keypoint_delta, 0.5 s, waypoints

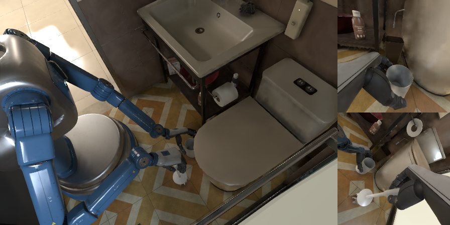R -133 1105 346, 18 95 -26, 83 0 56, 11, tips 21 49 176, 30 88 179, 6 74 176, -17 76 173, -39 78 155. L -53 1354 575, 47 74 -48, -72 0 -70, 116, tips 22 2 177, 30 -135 178, 6 -136 178, -18 -136 173, -40 -137 151. Camera 1446, -13 84 53, 99 15 0

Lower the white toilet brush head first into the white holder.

R499453501515499509496499500t502516495i499485495m500498499r500500500l500500500 L500500500509500509491500491t500493500i500506500m500507500r500507500l501503501
